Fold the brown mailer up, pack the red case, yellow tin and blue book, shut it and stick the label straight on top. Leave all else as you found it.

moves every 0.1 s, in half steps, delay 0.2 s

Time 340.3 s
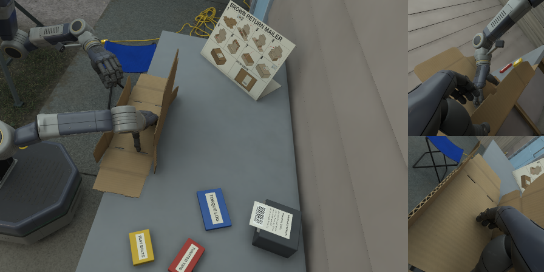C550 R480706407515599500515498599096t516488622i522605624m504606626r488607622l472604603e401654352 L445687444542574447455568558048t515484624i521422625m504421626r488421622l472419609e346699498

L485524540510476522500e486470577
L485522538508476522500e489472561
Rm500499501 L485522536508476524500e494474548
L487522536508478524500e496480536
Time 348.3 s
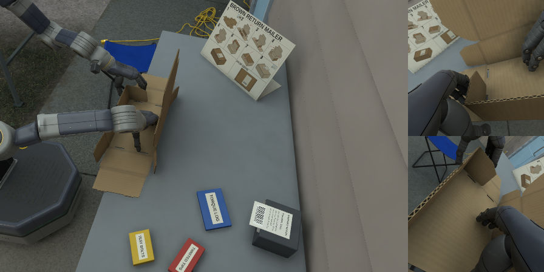C550 R481706407515599499516498599096t516488622i522605624m504607625r488607622l472604603e401654352 L465703452521596482405516475050t515486624i521421625m504422625r488422622l472420609e379691507

L507478538e502490521
L508472536
L518466538494502501500
L532466538488502500500
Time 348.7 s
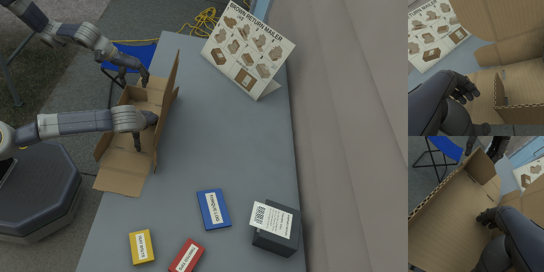C550 R481706407515599499516498599096t516488622i522605624m504607625r488607622l472604603e401654352 L466699461521596482405516474048t515485625i521422626m504422625r488422622l472419609e378690511

L550478529478504500500
L564492519470504499500
Rm502499501 L572498515466504498500
L575498511466504498500
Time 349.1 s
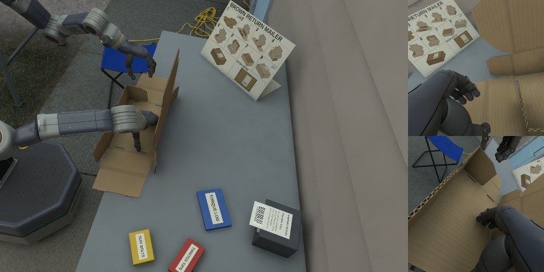C550 R481706407515599499516498599096t516488622i522605624m504607625r488607622l472604603e401654352 L471692468521595476404514475048t515485625i521422626m504422625r488422622l472419609e381687515

L577498512466504498500e530476512
L577498512464506498500e533474510
L577498512464506498500e536474504
L575500511464504498500
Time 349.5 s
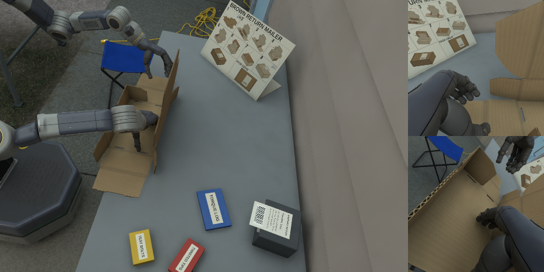C550 R481706407515599499516498599096t516488622i522605624m504607625r488607622l472604603e401654352 L489691470519584450403508475048t515485625i521422626m504422625r488422622l472419609e387683517

L576500509464504498500
L576502507466502498500
L576514497472502497500
L572526482480502498500
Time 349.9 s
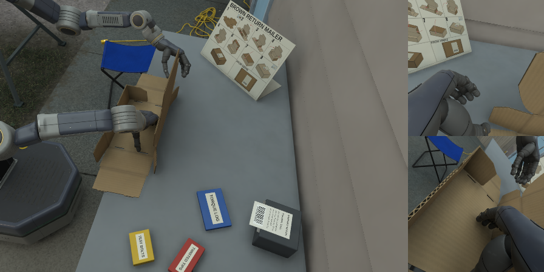C550 R481706407515599499516498599096t516488622i522605624m504607625r488607622l472604603e401654352 L503690472518569430402503478048t515485625i521422626m504422625r488422622l472419609e396677517

L560534470490500498500
L545536461
Rm501499502 L525530452
L508520446
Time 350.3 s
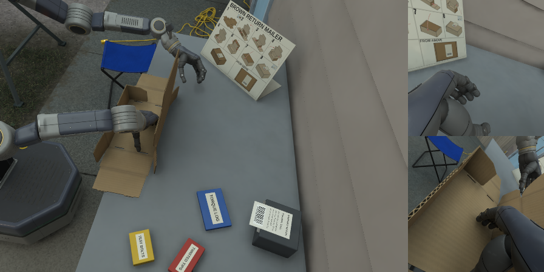C550 R481706407515599499516498599096t516488622i522605624m504606625r488607622l472604603e401654352 L519692470517555418402500480048t515485625i521422626m504422625r488422622l472419609e408668508

L497512447
Rt500505501 L490508454
L475504479
Rm501499501 L462502509e468532533
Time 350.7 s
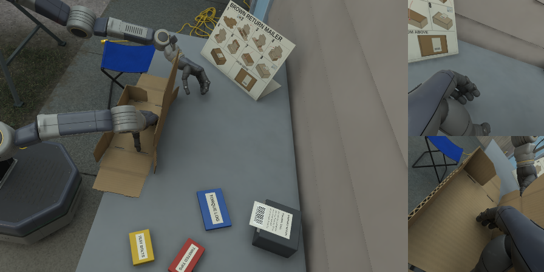C550 R481706407516599500516498599096t516488622i522605624m504606626r488607622l472604603e401654352 L524697459517554418402501480048t515485625i521422626m504422625r488422622l472419609e411667501

L455500522498502502500
L456500521498506502500
L457502513498514500500
Rm502499500 L459500505498522500500
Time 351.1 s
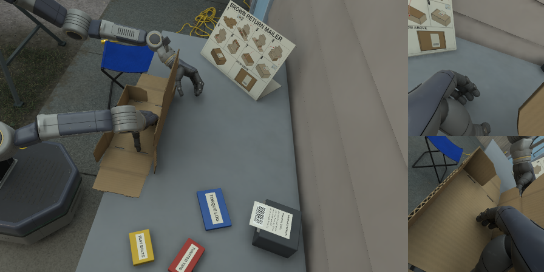C550 R481706407516599500516498599096t516488622i522605624m504606626r488607622l472604603e401654352 L516698457517554418402500480048t515485625i521422626m504422625r488422622l472419609e404674506

L460500495498530502500
L460498485498534500500
L464498475496536499500t500501499
Ri499498501 L469498470496536501500t500502499
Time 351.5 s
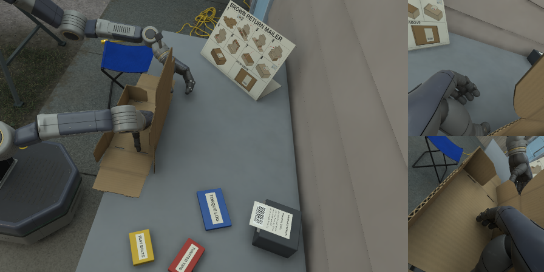C550 R481706407515599499516498599096t516488622i522605624m504606625r488607622l472604603e401654352 L507698459504553416400500495047t515484625i521422626m504422625r488422622l472419609e401676508

L474498463498536502500
L481498460498536502500t501505500
Ri499500500 L486500463498530502500t501504501
Ri500501500m502500502 L491500470498522500500
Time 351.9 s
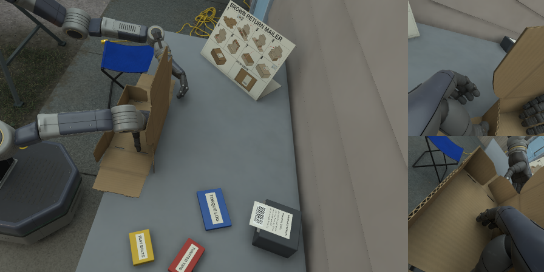C550 R481706407515599499516498599096t516488622i521605624m504606625r488607622l472604603e401654352 L499697452482551416402500521046t514483623i521422626m504422625r488422622l472419609e406672506

Rt500505501 L495500483t502502501
Ri500499500 L499500494500502500500
hold
Ri500498500 Lt501500500
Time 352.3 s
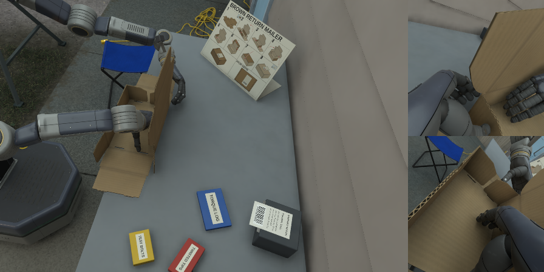C550 R481706407515599499516498599096t516488622i521606624m504607625r488607622l472604603e401654352 L496697446468550420407501538050t514487624i521422626m504422625r488422622l472419609e412665501

Lt501499500
Ri500501500
Ri500502500 Lt501498500
hold
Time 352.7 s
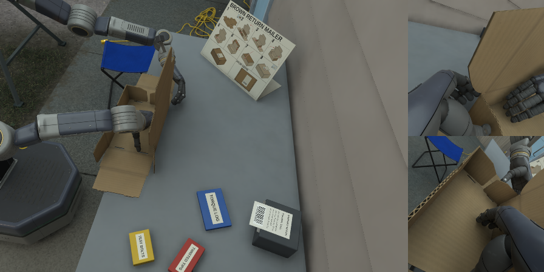C550 R481706407516599500516498599096t516488622i521604624m504606626r488607622l472604603e401654352 L496697446468550420407500538050t515487624i521422626m504422625r488422622l472419609e412665501

Lt501498500
Lt501498500
Lt500497500
Rt499505501
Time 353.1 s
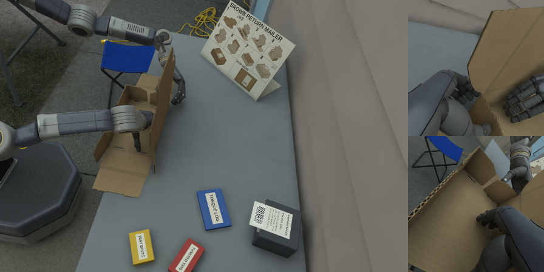C550 R481706407516599500516498599096t516488622i521606624m504606626r488607622l472604603e401654352 L496697446468550420407500538049t516486625i521422626m504422625r488422622l472419609e412665501

L498500498t499493500i500507500m500506500r500507500l500508500
L495500493498498502500t499488500i500513500m500512500r500512500l500513500
L494502489496492501500t500488500i500513500m500512500r500513500l500513500
Rm501499500 L495502483496484501500t500492500i500502499m500507500r500506500l501505500
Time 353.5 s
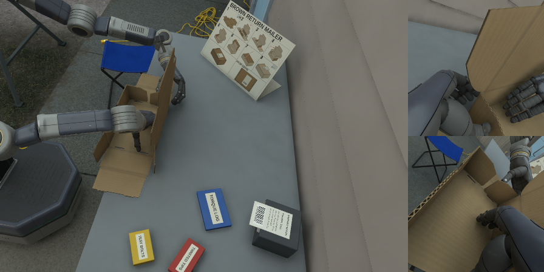C550 R481706407515599500516498599096t516488622i521606624m504606626r488607622l472604603e401654352 L496697446468550420407500538046t515484625i521423626m504423625r488423622l472421609e412665501

L496502479493478503500t501494498i500504498m500498499e459546513
L495500481493476503500t502486495i500507497m500499498e457544511
L497500485494476501500t502492497i500506499m500499499e460538505
Rm502500501 L500500488494476501500t502491498i500508499m500504500r500506499l500504500
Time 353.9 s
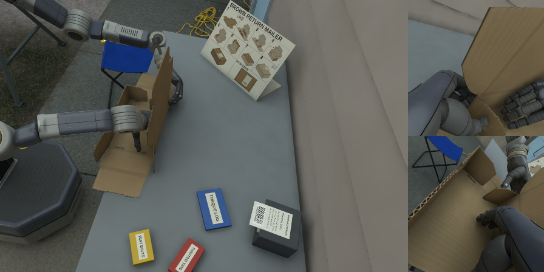C550 R481706407515599499516498599096t515488622i521606624m504606625r488607622l472604603e401654352 L495697443476547415404500527027t514474625i521432625m504432625r488434622l473432609e406673503

L502500488496478501500i500508498r500505499
Rm502500502 L502500490498482500500t501494499i500508498m500504500l500504500
Ri501500500 L501500492498488500500t501492498i500508498m500504499r500503499l500503500
L501500494498494500500t501492498i500507499l500503500
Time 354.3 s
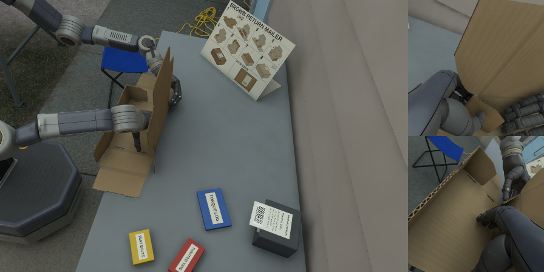C550 R481706407515599499516498599096t515488622i521606624m504606625r488607622l472604603e401654352 L496697440491543410400500510015t515466622i521438624m504434624r487436622l473434609e398680504

Lt501492498i500506499m500503500r500503499l500503500
Lt501492498i500507499m500503500l500503500
Lt501491498i500508498m500504500l500503500
Lt501493498i500507498l500503500
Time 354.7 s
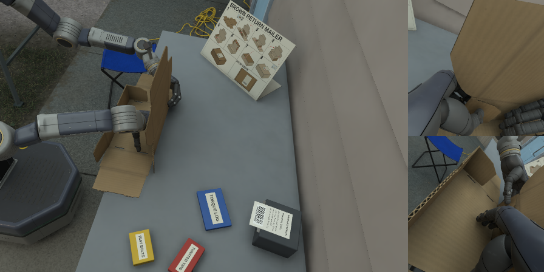C550 R481706407515599500516498599096t515488622i521606624m504606625r488607622l472604603e401654352 L497697439497542410400501504006t515461621i521443623m504438623r487439621l473437609e396682503

Lt500498500i500505499r501500500l500503500
Lt500502501i500503500m500500501
Lt500504501i500502500l501500500
Li500501500r500499501
Li500502500
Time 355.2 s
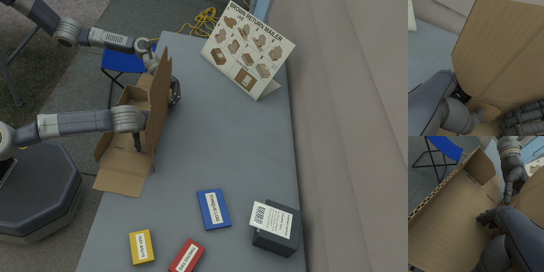C550 R481706407515599500516498599096t515488622i521606624m504606625r488607622l472604603e401654352 L497696439497542409400501504004t515461622i521443624m504441624r488439621l472441609e396682503

Lt501501501l500499500
Li500502500
Lt501501501
Li499501499
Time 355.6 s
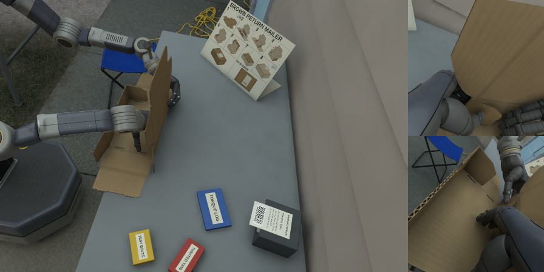C550 R481706407516599500516498599096t515488622i521606624m504606625r488607622l472604603e401654352 L497696439497542409400501504008t514465623i521443625m504440625r488438622l473440609e396682503

hold
Lt500501500
Li500501500
hold
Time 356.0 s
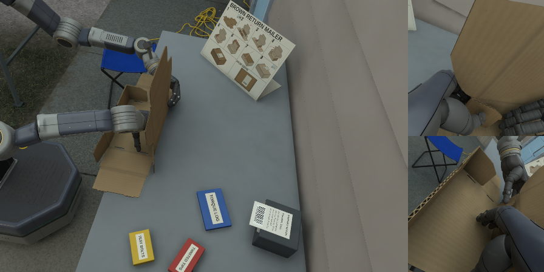C550 R481706407516599500516498599096t515488622i521606624m504606625r488607622l472604603e401654352 L497696439497542409400501504010t515466624i521443625m504440625r488438622l473440609e396682503

Rm502500500
Li500501500
hold
Ri499500500
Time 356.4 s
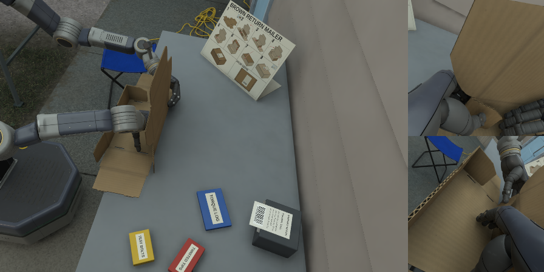C550 R481706407516599500516498599096t515488622i521606624m504606625r488607622l472604603e401654352 L497696439496542410400501504011t514468624i521442625m504440625r488438622l473440609e396682503

hold
hold
Rm502500501
Rm502500502
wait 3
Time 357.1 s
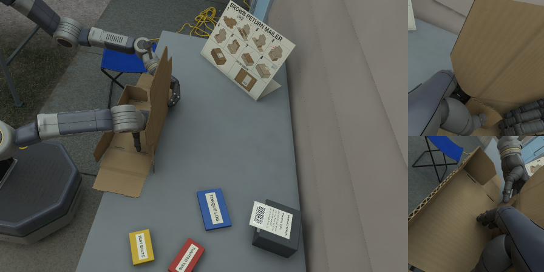C550 R481706407515599499516498599096t515488622i521606624m504607625r488607622l472604603e401654352 L497696439496542410400501504011t515468624i521442626m504440625r488438622l473440609e396682503

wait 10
Rt499505501
hold
L497502504502506500500i500501500
L496502509502516500500t500501500i500499500m500499500
Rm502500500 L498502512504520501500t500502500i500498500m500498500r500498500l500498500
L498502512504522501500t500503500i500498499m500498499r500497500l500496500
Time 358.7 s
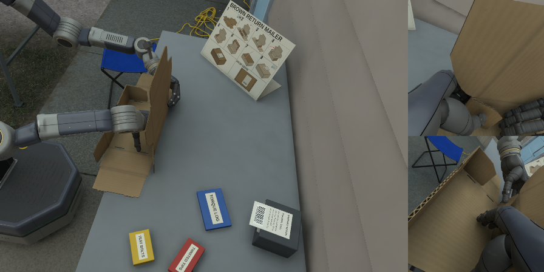C550 R481706407516599500516498599096t515488622i521606624m504606625r488607622l472604603e401654352 L496697439495543410400501506012t515468624i521441626m504439625r488438622l473440609e397682503

L500500514506524499500t500505500i500498499m500497499r500496500l500495500
Ri501500500 L501500518506526499500t500510500i500490499m500491499r500495499l500488500
L504500523507524497500t500517500i499484498m500486499r500483499l500484500
L507500528507522497500t501521500i499477498m500479499r500484500l499478500
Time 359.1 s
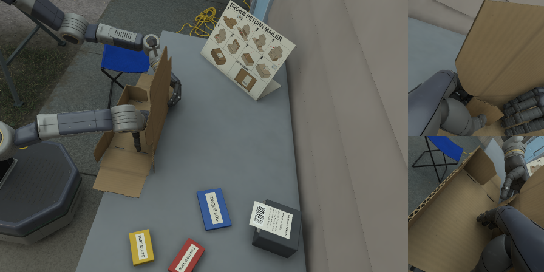C550 R481706407515599499516498599096t515488622i521606624m504607625r488607622l472604603e401654352 L495697441482545412402500520019t514470624i521436626m504435626r488434622l473437609e403676503

Rm501500501 L509496538504514499500t501515500m500484500r500487500l500484500
L508494544502506498500i500492500m500491500r500492500
Ri500499500m501500502 L506496548t500502500m500498501l501498499
L500496547i501502501
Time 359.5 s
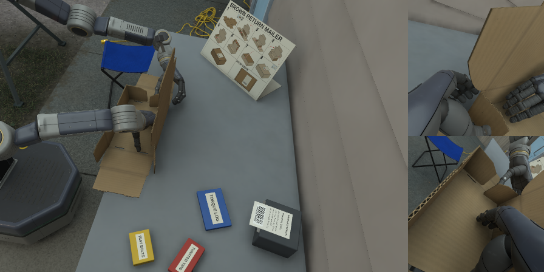C550 R481706407515599499516498599096t515488622i521606624m504607625r488607622l472604603e401654352 L496697448468549419407500537062t515491624i520413624m504415625r488418622l472413610e412665502

L490494543
L480492543m500501500l499496499
L469490549503498496500l499496499
L458490553504496491500l499496499
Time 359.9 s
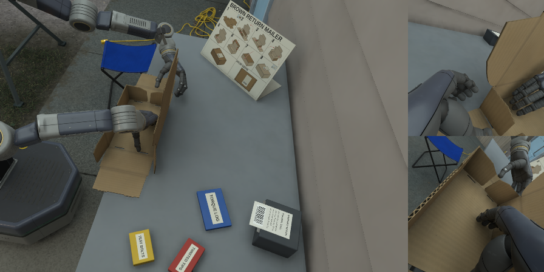C550 R480706407515599500516498599096t515488622i521605624m504606625r488607622l472604603e401654352 L496695458468550420407501538065t515493624i521413625m504412625r488413622l473414610e413663506

L454496543507494483500l500499500e431556545
Rm502500501 L457502527510492475500
Ri500501500 L459506515514492470500
L461506511514490468500
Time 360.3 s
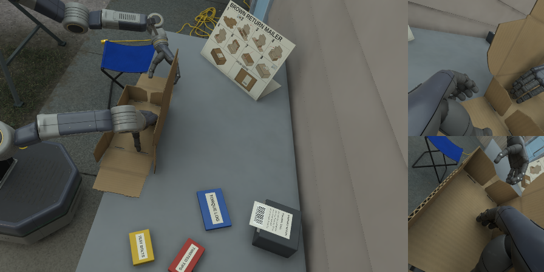C550 R480706407515599500516498599096t515488622i521605624m504606626r488607622l472604603e401654352 L489694468472554420407505535065t515493624i521413625m504413625r488413622l472410609e400673515

L461506511512490468500
L461508511512490470500
L463508512514490470500
L463508512514490470500
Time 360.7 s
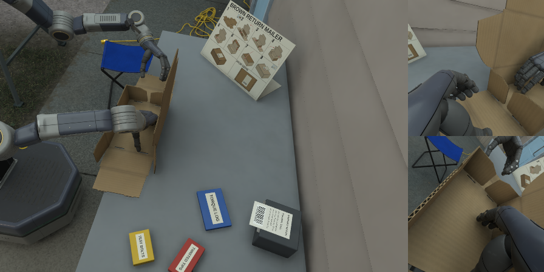C550 R480706407515599500516498599096t515488622i521606624m504606625r488607622l472604603e401654352 L480696472495567426408525529065t515493624i521413625m504413625r488413622l472411609e384685516

L461508511512490470500
L461510511512490468500
L463510512514490468500
Rm502500500 L463510512514490470500
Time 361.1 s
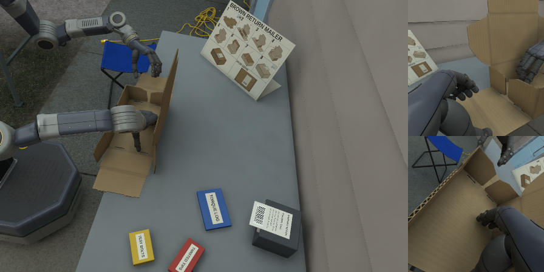C550 R480706407515599500516498599096t515488622i521606624m504606625r488607622l472604603e401654352 L472697475517572433414544525065t515493624i521413625m504413625r488413622l472411609e369694509

L461510511514490470500
L461510511514490470500
L463510512514490470500
Ri500499500 L463512512514490470500
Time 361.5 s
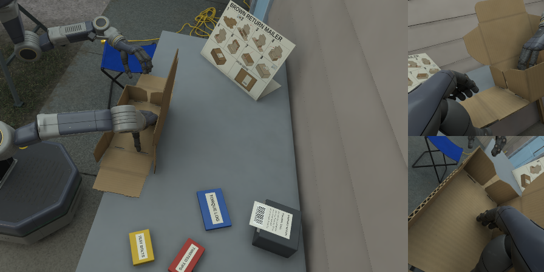C550 R480706407515599499516498599096t515488622i521606624m504606625r488607622l472604603e401654352 L464699478540572443425561524065t515493624i521413625m504413625r488413622l472411609e355699496

L463516512514490468500
L463520512514490468500
L472540509510492475500
Rm502499502 L485568505507494483500
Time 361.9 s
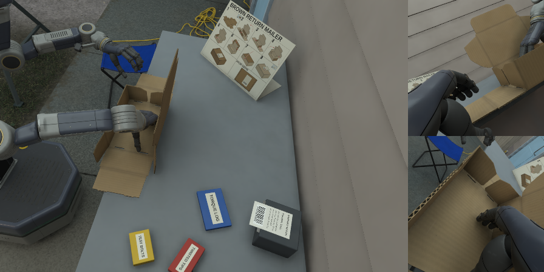C550 R481706407515599499516498599096t515488622i521606624m504607625r488607622l472604603e401654352 L457701481561565454439575525065t515493624i521413625m504413625r488413622l472411609e344700480

L495584503504496489500
Rt500505501 L504586501
L506578501
L506566499
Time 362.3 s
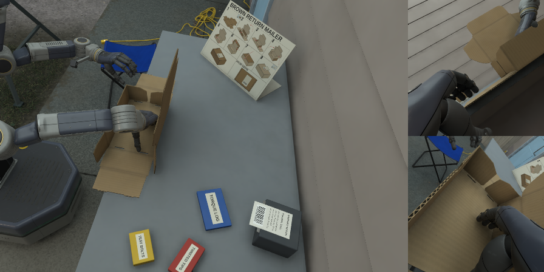C550 R480706407515599499516498599096t515488622i521606624m504607625r488607622l472604603e401654352 L453714483572557461450582527065t515493624i521413625m504413625r488413622l472411609e341698473

L504540501
L502514500
hold
hold
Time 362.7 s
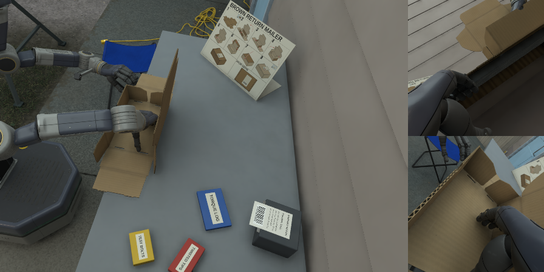C550 R481706407515599499516498599096t515488622i521606624m504607625r488607622l472604603e401654352 L454727483573557461450582527065t515493624i521413625m504413625r488413622l472411609e343699476

hold
hold
hold
hold
hold
hold
Rm502499501
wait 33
Rt500505501m502498500
hold
L504500501
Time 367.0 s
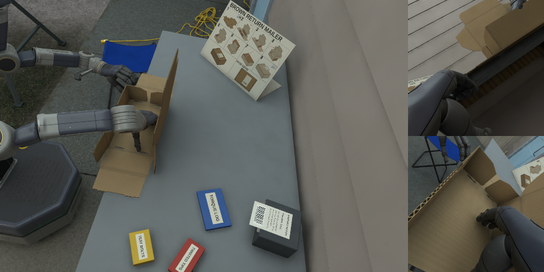C550 R481706407515599499516498599096t515488622i521606624m504607625r488607622l472604603e401654352 L454728483573557461450582527065t515493624i521413625m504413625r488413622l472411609e343699476

L521500498
L538498495
Rm502498502 L535490496
L525480498
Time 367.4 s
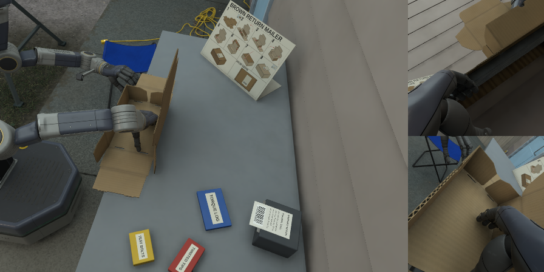C550 R481706407515599499516499599096t515488622i521606624m504607624r488607622l472604603e402654352 L457727482572557461450582527065t515493624i521413625m504413625r488413622l472411609e344700478

L513470498
L504464499
Ri500499500 L500460500
Ri500498500 L500460500m500499500
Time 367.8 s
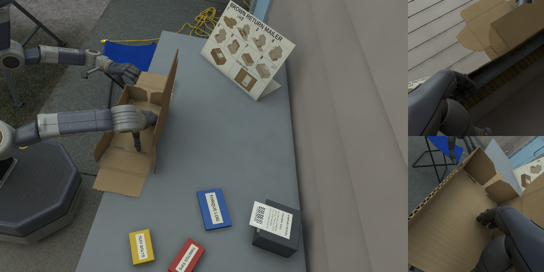C550 R481706407515599499516498599096t515488622i521606624m504606625r488607622l472604603e401654352 L462722482572557461450582527065t515493624i521413625m504414625r488414622l472411609e345700482

Ri500496501 L500458498500502500500r499497500
Rm501498502 L501454496
Ri500496502 L501452492500504500500r499499500
L500454488500508500500
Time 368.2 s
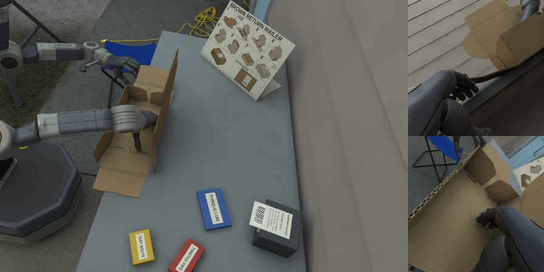C550 R481706407515599499516498599096t515488622i521604624m504606625r488607622l472604603e401654352 L462713482572557461450582527064t515493624i521413625m504414625r488412622l472411609e344700481

L500456488500510500500m499498500r500501500
Ri500499500 L500456486502512502500
Ri500499500m502499501 L502462486502520502500
L506468489502528502500
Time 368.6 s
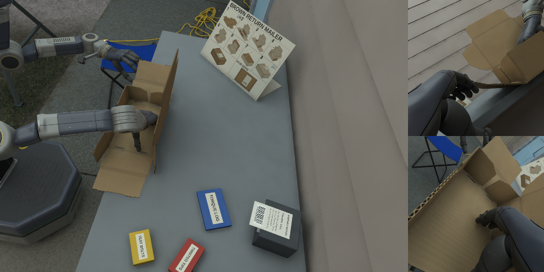C550 R481706407515599500516498599096t515488622i521602625m504606626r488607622l472604603e401654352 L461703479570557457451582530064t515493624i521414625m504413625r487412622l472411609e345700482

Ri500497500 L508472489502534502500m501501500e542496572
Ri500496501 L508472489502536502500i499498500
L507478493504536503500i499497500
Ri500495501 L510482492504538503500
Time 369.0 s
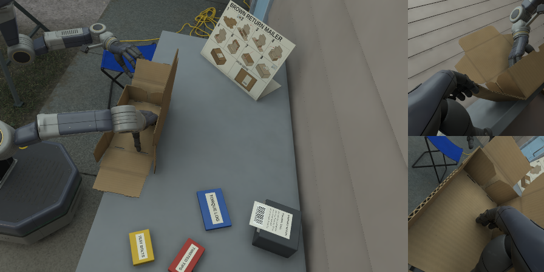C550 R481706407515599500516498599096t515488622i521602625m504606625r488607622l472604603e401654352 L462696476558559444458580542064t515493624i521415625m504413625r487413622l472411609e352700492

Ri500494501 L512486492504538503500
Ri500493502 L512488492504536503500
Ri500492502 L510488492504536503500i501497500
Ri500491502 L512488492504538503500
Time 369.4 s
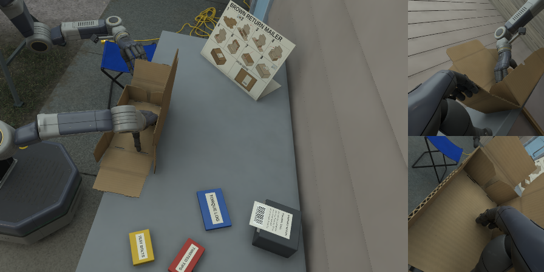C550 R481706407515599500516498599096t515488622i521602625m504606626r488607622l472604603e401654352 L463692474539562432470578554064t515493624i520414626m504413625r487413622l472411609e364695508

Ri500491502 L512490492504538501500
Ri500490502 L512492492504536501500
Rm502501500 L512494490504536501500
L512494488504538501500
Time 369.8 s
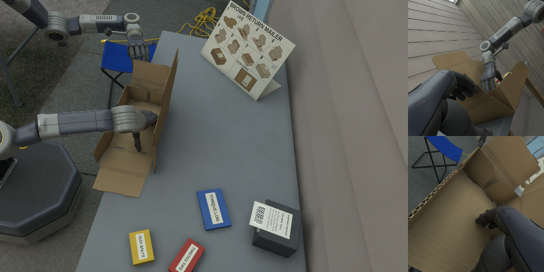C550 R481706407515599500516497599096t515488622i521601625m504605626r488607622l472604603e401654352 L465690472520564426484577562065t515493624i521413626m504413625r487413622l472411609e379687518

L512494488504538501500
L514492488502536500500i501499499
Rm501502500 L515492486502528500500
L515492484502520500500
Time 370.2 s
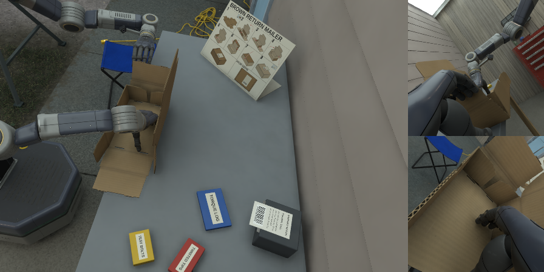C550 R481706407515599500516497599096t515488622i521601625m504606626r488607622l472604603e401654352 L467689470496566425504575566065t515493624i521412626m504413625r487413622l472411609e397674519

L517494485502514500500i500501501m499499500
L520494481
Rt501505501 L520494479500498500500
L520494477500492500500m500498500
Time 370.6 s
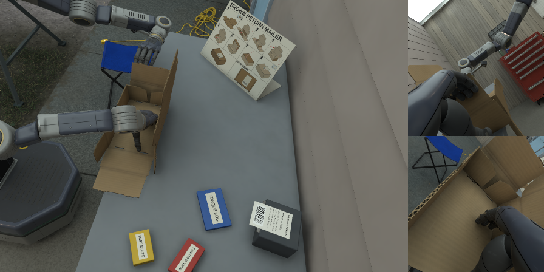C550 R481706407515599500516497599096t515488622i520601625m504606626r488607622l472604603e401654352 L470687467485566427513575565065t515493624i522412625m504414625r487413622l472411609e411662512

L517494473500492500500
L514496470498494500500m500499500
L508498467498496500500i499499499
Rm500502499 L502498464m500501500e494510499
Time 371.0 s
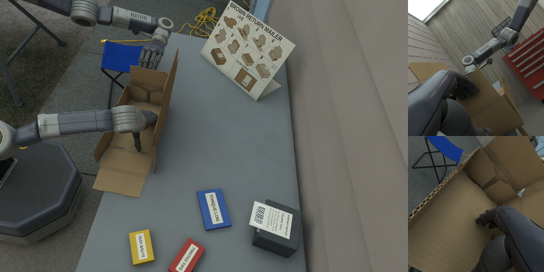C550 R481706407515599500516497599096t515488622i520601625m504606626r488607622l472604603e401654352 L474686461488566426511575565065t515493624i522414626m504412625r487413622l472411609e413660509

L498500463502498500500e494512501
L498502467504498501500
Ri501491502m500499500 L497504469506500499500
L496508467511500498500
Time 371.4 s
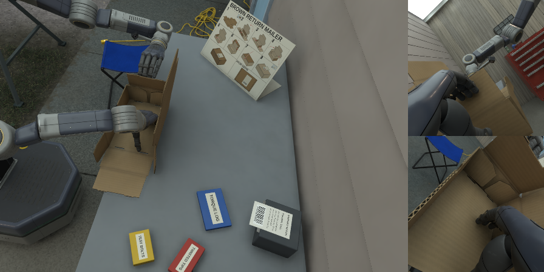C550 R480706407515599500516498599096t515488622i520601625m505608625r488607622l472604603e401654352 L475685454489566426510575565064t515493624i521415625m504414625r487413622l472411609e412662509

Ri502491502 L496514465516500499500i500498500m500497500
L496522467523500498500
Rt502505501 L495528473529500495500i500500501m500496501
L496530479533500496500
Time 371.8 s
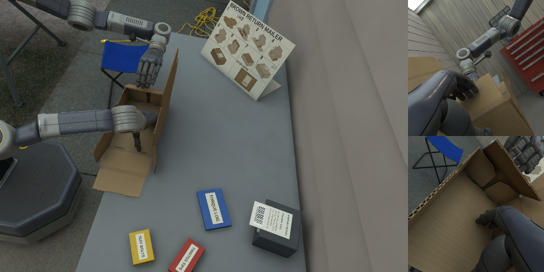C550 R480706407515599500516498599096t515488622i520601625m505607625r488607622l472604603e401654352 L474687448490573432511568572064t515493624i521413625m504415625r487413622l472411609e411664508

L498532487531500495500i500501500
L499530494523500496500
L500520498513500498500m500501500
Lm500502500
